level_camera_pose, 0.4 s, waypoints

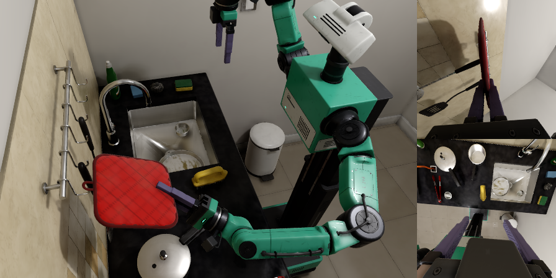R 61 539 831, 0 100 0, -25 0 97, 80. L -95 648 409, -86 -42 28, 47 -88 13, 8. Camera 2015, 2 75 66, 100 -3 0
R515635458500600500475500597080 L476662352414458528547412513008

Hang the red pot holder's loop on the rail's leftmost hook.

L475668352417452528553416515000
